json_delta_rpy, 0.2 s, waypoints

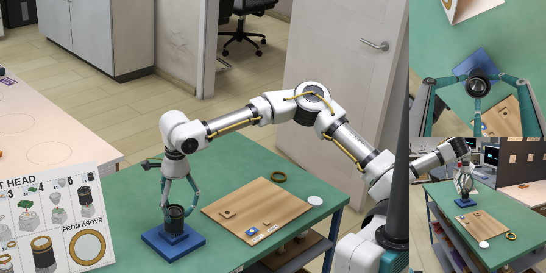R 627 70 108, 0 0 -100, 33 -94 0, 53, tips 0 -33 199, 29 17 199, -29 16 199. Base. Camera -357 993 1170, 59 -62 -51, -71 -71 4

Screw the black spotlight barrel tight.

{"arm": {"position": {"x": -0.4, "y": 0.2, "z": -0.1}, "rotation": {"roll": -0.2, "pitch": -0.1, "yaw": 37.6}, "grip": 0.33, "thumb": {"thumb_x": 0.0, "thumb_y": -2.9, "thumb_z": -0.1}, "index": {"index_x": 2.7, "index_y": 1.6, "index_z": 0.0}, "middle": {"middle_x": -1.4, "middle_y": 0.8, "middle_z": 0.0}}, "base": {"forward": -0.1, "left": 0.0, "turn_left": 0.0}}
